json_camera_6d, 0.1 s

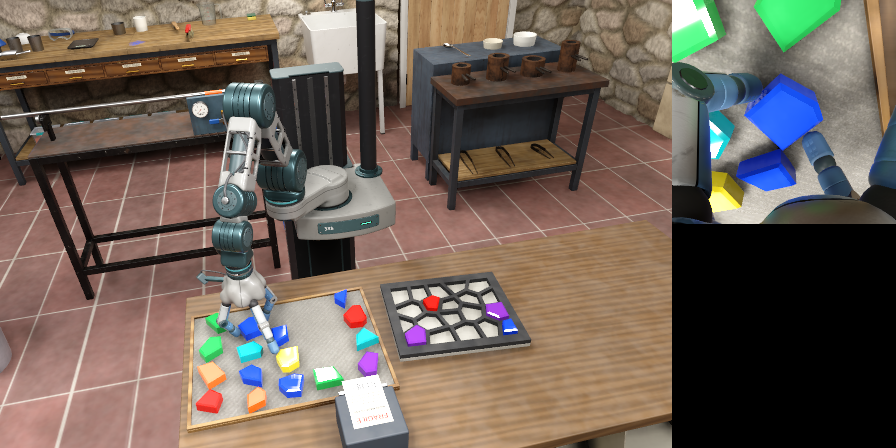R -209 242 1275, 5 83 55, 81 -36 46, 55, tips 0 -37 157, 124 0 138, 0 37 158, -124 0 138. Base. Camera 1729, -5 -83 -55
{"arm": {"position": [-0.209, 0.242, 1.275], "rotation": [-0.578, -0.424, 0.697, 0.814, -0.356, 0.458], "gripper": 0.055, "thumb": [0.000, -0.037, 0.157], "index": [0.124, 0.000, 0.138], "middle": [0.000, 0.037, 0.158], "ring": [-0.124, 0.000, 0.138]}, "base": [0.000, 0.000, 0.000]}

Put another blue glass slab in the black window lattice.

{"arm": {"position": [-0.209, 0.244, 1.276], "rotation": [-0.578, -0.423, 0.698, 0.814, -0.355, 0.459], "gripper": 0.046, "thumb": [0.000, -0.032, 0.157], "index": [0.123, 0.000, 0.139], "middle": [0.000, 0.032, 0.158], "ring": [-0.123, 0.000, 0.138]}, "base": [0.000, 0.000, 0.000]}
